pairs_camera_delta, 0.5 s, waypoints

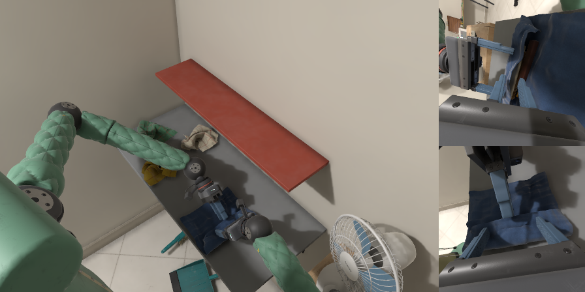R 38 292 1258, -42 14 90, 78 -45 43, 99. L 12 265 1277, 51 86 -4, -35 24 90, 27. Base. Camera 1164, 0 -69 -72

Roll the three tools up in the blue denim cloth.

R: position x=+0 y=+0 z=+0 | L: position x=+8 y=+12 z=-1 rotation rx=+0.0 ry=-0.1 rz=+0.0 | base forward=+0 left=+0 turn_left=+0.0
